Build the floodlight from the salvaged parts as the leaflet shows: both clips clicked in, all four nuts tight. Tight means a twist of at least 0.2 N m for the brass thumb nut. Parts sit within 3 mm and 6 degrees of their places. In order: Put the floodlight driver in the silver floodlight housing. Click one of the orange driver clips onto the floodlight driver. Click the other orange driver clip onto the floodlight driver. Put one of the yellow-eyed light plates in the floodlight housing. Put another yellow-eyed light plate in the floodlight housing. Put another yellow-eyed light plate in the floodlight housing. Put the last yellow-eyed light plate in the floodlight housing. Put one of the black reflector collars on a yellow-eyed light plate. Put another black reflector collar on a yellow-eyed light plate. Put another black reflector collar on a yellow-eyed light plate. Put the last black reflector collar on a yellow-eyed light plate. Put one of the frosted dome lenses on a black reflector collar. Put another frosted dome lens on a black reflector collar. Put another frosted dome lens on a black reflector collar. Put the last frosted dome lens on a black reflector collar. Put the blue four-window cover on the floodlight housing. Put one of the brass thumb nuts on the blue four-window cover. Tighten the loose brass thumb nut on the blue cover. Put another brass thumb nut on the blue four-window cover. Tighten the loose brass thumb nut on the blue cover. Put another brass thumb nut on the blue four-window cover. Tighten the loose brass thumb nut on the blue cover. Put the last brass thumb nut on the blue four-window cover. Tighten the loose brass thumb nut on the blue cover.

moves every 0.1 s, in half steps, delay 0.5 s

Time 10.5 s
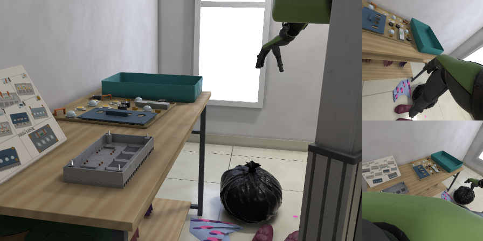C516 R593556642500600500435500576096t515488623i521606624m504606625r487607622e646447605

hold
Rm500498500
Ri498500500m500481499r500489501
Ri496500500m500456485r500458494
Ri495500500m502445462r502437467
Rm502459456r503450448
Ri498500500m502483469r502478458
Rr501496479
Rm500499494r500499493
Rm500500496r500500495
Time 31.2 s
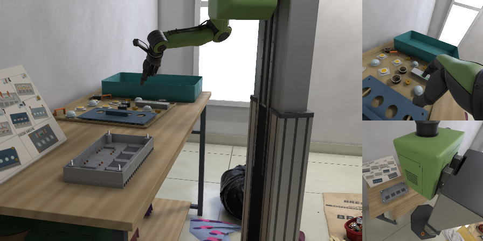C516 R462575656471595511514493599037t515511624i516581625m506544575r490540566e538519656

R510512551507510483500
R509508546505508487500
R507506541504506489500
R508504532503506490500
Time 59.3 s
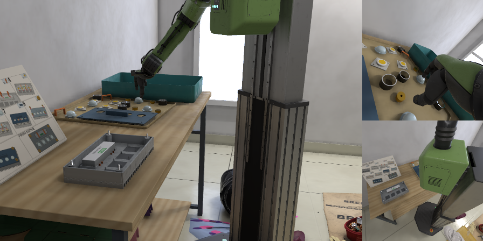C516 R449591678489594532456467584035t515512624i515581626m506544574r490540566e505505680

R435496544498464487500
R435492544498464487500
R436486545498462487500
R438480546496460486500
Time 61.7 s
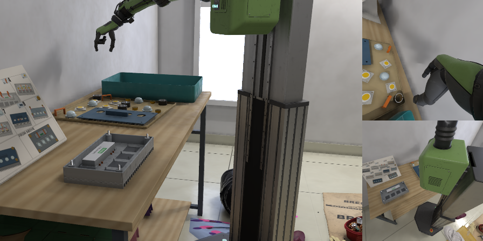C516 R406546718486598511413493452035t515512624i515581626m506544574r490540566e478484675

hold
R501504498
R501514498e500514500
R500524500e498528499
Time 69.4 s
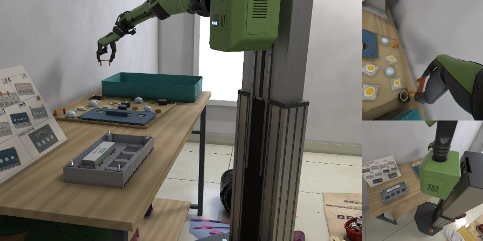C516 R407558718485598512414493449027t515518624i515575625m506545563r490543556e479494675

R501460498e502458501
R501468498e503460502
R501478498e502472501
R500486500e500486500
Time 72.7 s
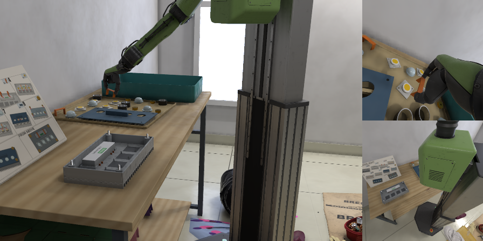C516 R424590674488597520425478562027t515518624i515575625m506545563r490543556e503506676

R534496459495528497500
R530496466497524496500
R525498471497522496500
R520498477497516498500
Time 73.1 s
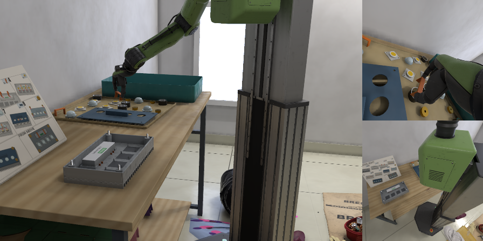C516 R434590662494598519447481582027t515518624i515575625m506545563r490543556e508518670

R514498483498512499500
R508498490
hold
hold
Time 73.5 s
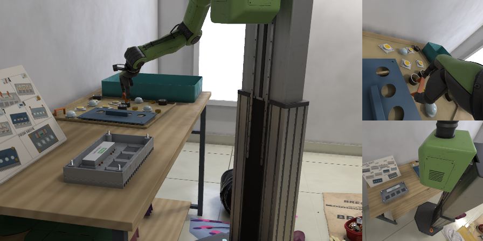C516 R442589654499599517464484592027t515518624i515575625m506545563r490543556e509525664

hold
R501500498 B500500504
B500500512
B500500522
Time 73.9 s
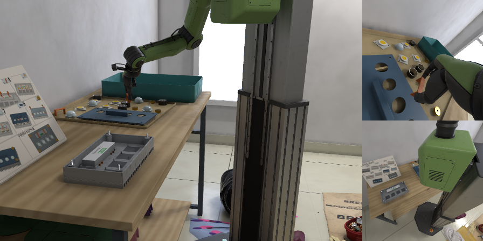C516 R445589651501599516471485595027t515518624i515575625m506545563r490543556e510527662

R498500499 B500500532
B500500540
R499500497 B500500548
B500500555
R499498497 B500500562
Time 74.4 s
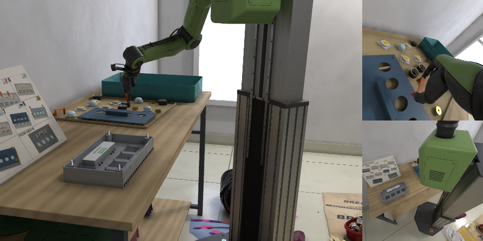C516 R442589647500599515468485594027t515518624i515575625m506545563r490543556e507527661

B500500568
B500500573
B500500577
B500500579
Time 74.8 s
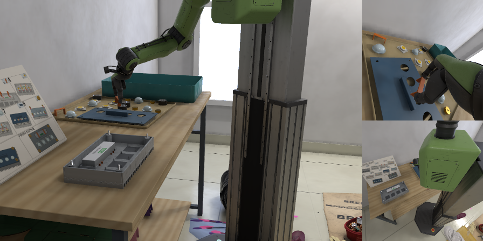C516 R433589630498599515455486588027t515518624i515575625m506545563r490543556e495527652

R501500498500500500500 B500500581
B500500583
B500500583
B500500582
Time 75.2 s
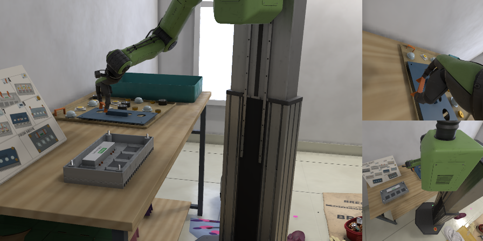C516 R424589602495599515437486577027t515518624i515575625m506545563r490543556e480527637

B500500578
B500500575
B500500571
B500500566
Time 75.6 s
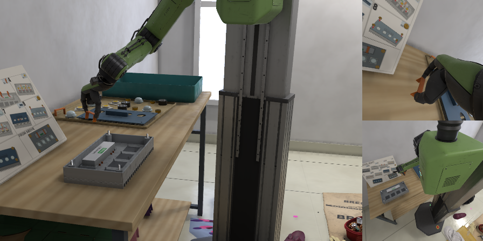C516 R421589568492599513421486559027t515518624i515575625m506545563r490543556e467527616

B500500560
B500500553
R499500502 B500500546
B500500538
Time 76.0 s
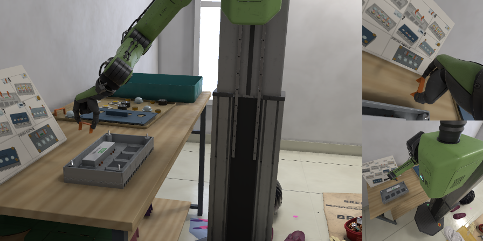C516 R426589537489599511409486540027t515518624i515575625m506545563r490543556e460527594

B500500529
R501500503 B500500519
B500500510
hold
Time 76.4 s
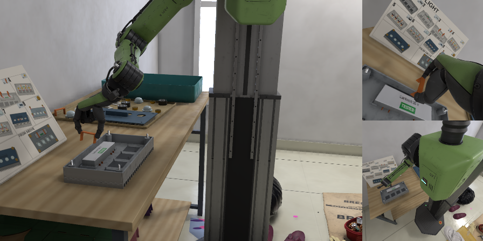C516 R434589516487599509404486524027t515518624i515575625m506545563r490543556e458527577

hold
R500500500
hold
hold
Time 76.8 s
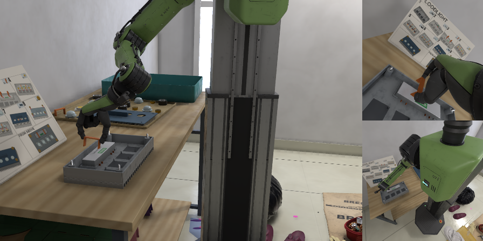C516 R438589508487599508403485518027t515518624i515575625m506545563r490543556e458527571

R501510503499502497500
R500520504499504497500
R501520503499504497500
R500516500499504497500
R501512498
R500508500
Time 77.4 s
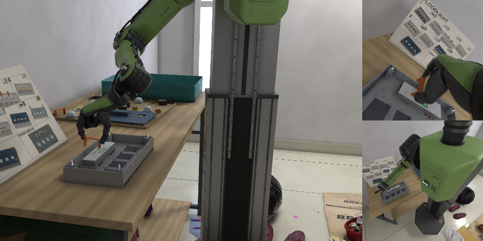C516 R438589508487599508403486518027t515518624i515575625m506545563r490543556e458527571

R500504500
hold
R501500498500500500500
hold
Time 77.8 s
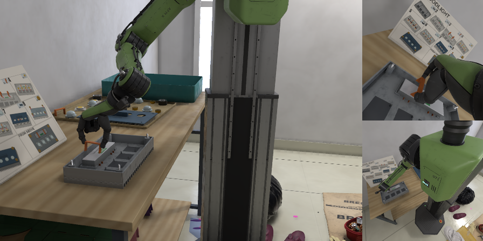C516 R438593509489599508403488521027t515518624i515575625m506545563r490543556e460529571

hold
hold
R502510501501500498500
R502520501500500496500
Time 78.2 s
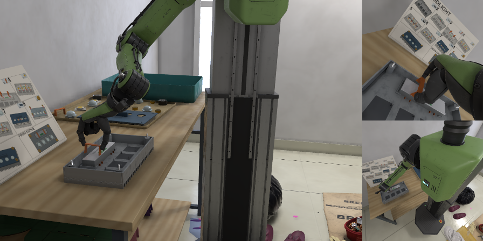C516 R438594508490599508403488521027t515518624i515575625m506545563r490543556e460529571

R499522502
R497516501499500497500
R498510499
R500508500
hold
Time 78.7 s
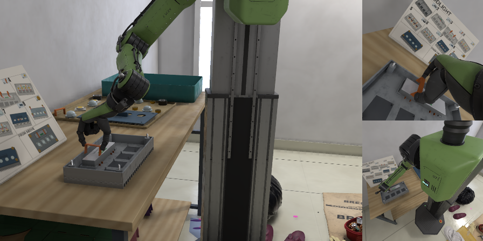C516 R438595509491599508403489521027t515518624i515575625m506545563r490543556e461530571

hold
hold
R499502497500500500500
R499504497
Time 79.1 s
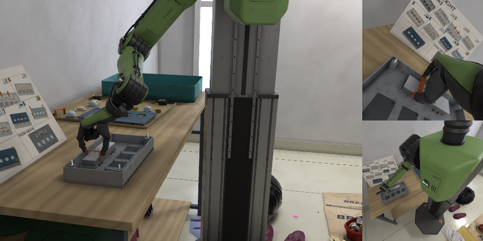C516 R438599508492599508403491521027t515518624i515575625m506545563r490543556e462531571

R500506500
R500504500500498500500
R501502503
R501502503500500500500
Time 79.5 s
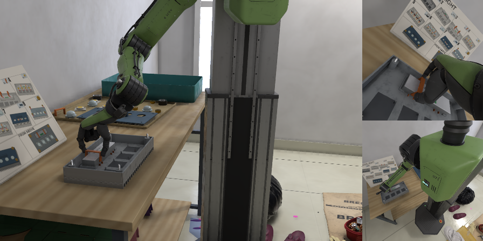C516 R438599508493599508403491521027t515518624i515575625m506545563r490543556e462531570

R501502503
R501502503
R501504503t502516497
R500504500
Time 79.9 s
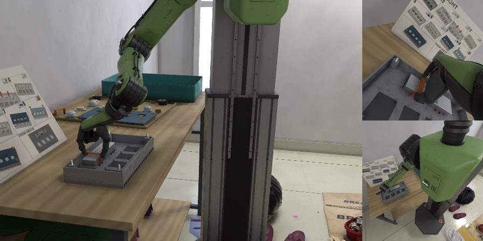C516 R437600508493599508402492520027t515518624i515575625m506545563r490543556e462531571

R498504499500500500500
hold
R500502500
hold
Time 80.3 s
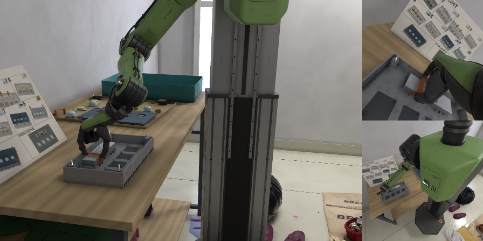C516 R438601509493599508403492521027t515518624i515575625m506545563r490543556e462532571

R500502500500500500500
hold
Rt501512498i501489498
Rt500504500i500496500
Rt500499500i500501500
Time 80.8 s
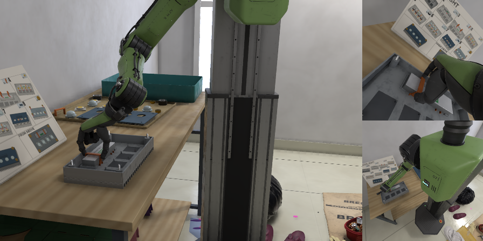C516 R438601509494600508402492521027t516518624i515575625m506545563r490543556e462532571

Rt500498500i500502500
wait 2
R500500500
R500496500500498500500i500503500
R500490500499496502500
R499486497t500501500i500503500
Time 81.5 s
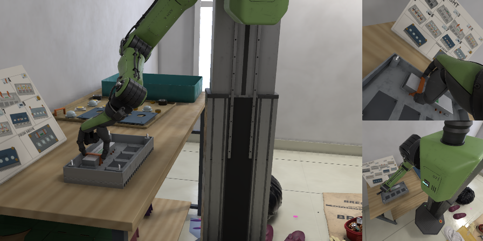C516 R438601509494600507402492521030t515515624i515575625m506545563r490543556e462532571

R500486496499498502500
R500488496499498502500m500500501r500499501
R500490496i500499500m500499505r500498504
Ri500499500m500498507r500499505
Rm500499507r500499505
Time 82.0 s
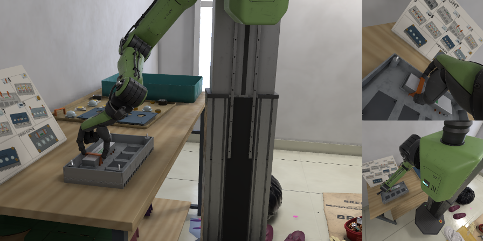C516 R437600509493600507402492519031t515515624i515577625m506545563r490543556e461531571

Rm500500506r500499505
Rm500501504r500499505
Rt500504500i500497500m500500503r500499504
Rt500512500i500489500m500500502
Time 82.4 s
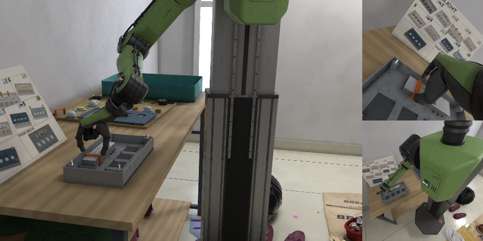C516 R437598508492599507402491518030t516516624i515578625m506544566r490542558e461530571

Ri500489500
Rt500501500i500498500
Rt500504499i500496499m500500499r500500499
Rt500507498i501493498m500500497r500500497
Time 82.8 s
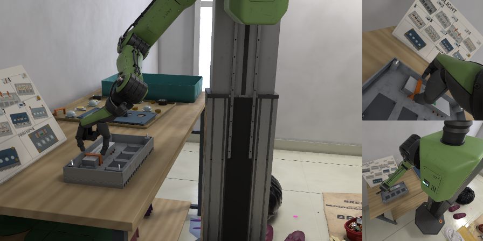C516 R437598508492599507402491518029t516516624i515577625m506544573r490541565e461530571

Rt500509498i501491498
Rt500505499i500496499m500500497r500500497
Rm500500497r500501497
Rt500503500i500499501
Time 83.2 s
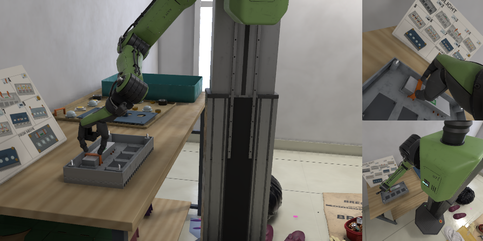C516 R437598508492599507402491518017t516524624i515569625m506543574r490540566e461530571

Rt500504500i500498500m500500497r500501498
Rt499497501i499505501m500500505r500499505
Rt500502500i500499500m500500505r500499504
R500502500t499496501i499503501m500500505r500499505
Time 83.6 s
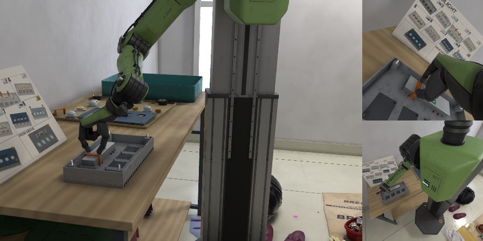C516 R438598508492599507402491518006t516531623i516561623m506543571r490540562e461530571

R500506500t500503500i500498500r500500501
R500508500501500498500t499497501i499502501r500500501
R501512503501500498500t500497501
R498514503t500495501
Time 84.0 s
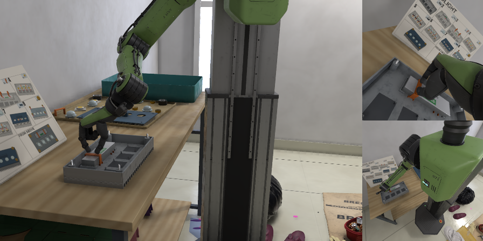C516 R437598508492599507402491518006t515532623i516563624m506543571r490540563e461530571

R495516504t501493502
R495518504501500498500t501492502
R494520506t501490503
R494518506501502498500t501489503
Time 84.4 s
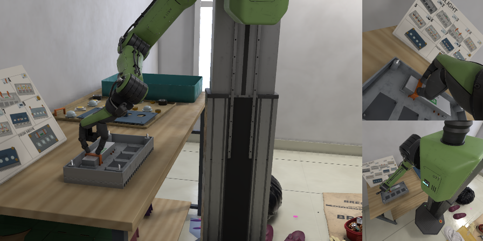C516 R438598507493599507402491518004t515534623i515563625m507543574r490540566e461531571

Rt501487503
Rt501486504
Rt501484504i500498500
R493516505t502478503i500503500
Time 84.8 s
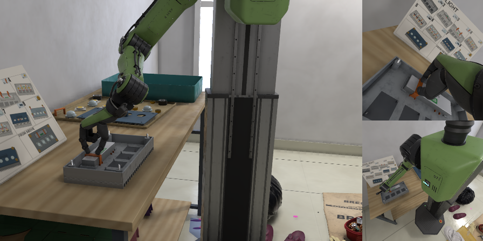C516 R438599507493600506402492518004t515535623i515565626m507543574r490540566e462531571

R489502503502496501500t502466502i500512500
R485486498500492504500t503457500i501520499
R474468490496484507500t502458498i500515499
R461456483493472512500t500493499i500506500
R449462481493464512500t500512500i500499500
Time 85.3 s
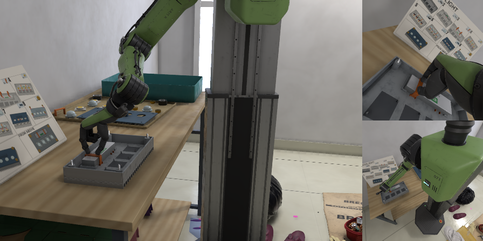C516 R438599507493600506402492518003t514536623i515566626m507543574r490540566e462531570

R440478480494460510500t500517501
R431492480496456507500i500499500
R428502481498454503500t498505500
R429506484499454502500
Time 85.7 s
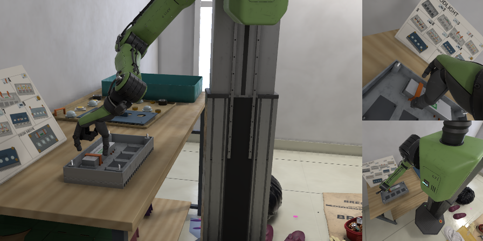C516 R434594505489599503401488509054t517494623i515583625m506543574r490540566e455524573

R431506485499456497500
R432502487500456496500
R432496490500456496500
R434488491501458494500
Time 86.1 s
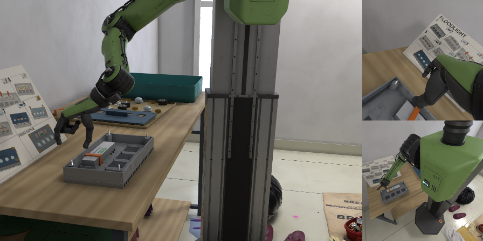C516 R420591501483598495404482479037t517510624i515582625m506543574r490540566e445510573

R438480493501458494500
R442474498502458492500
R446466502502460492500
R449458506502462492500
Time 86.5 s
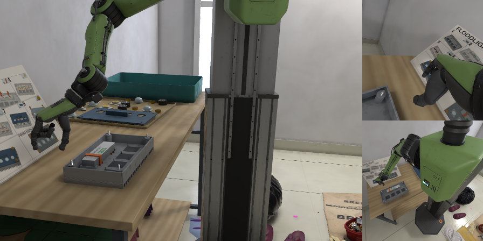C516 R405592498487599490416484449035t515512624i515582625m506543574r490540566e438498570

R453450511502464492500
R455444516500464491500
R458436522499466493500
R458430530501468494500
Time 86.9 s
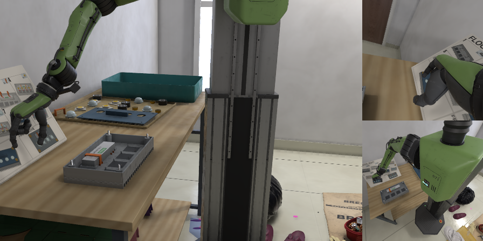C516 R392587497496599489435489425035t515512624i515582625m506543574r490540566e434488564

R463428534502472497500
R465428538501476498500
R469426540500478500500
R472424542500480500500
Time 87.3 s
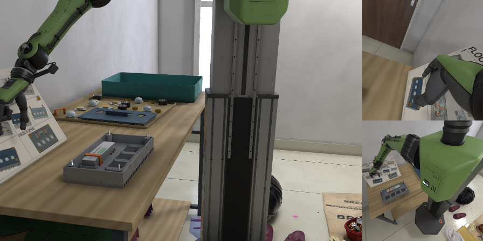C516 R382576499504599490457493410035t515512624i515582625m506543574r490540566e433483559

R476424544499482502500
R477426546500484504500
R479430546501486507500
R482442545500488509500
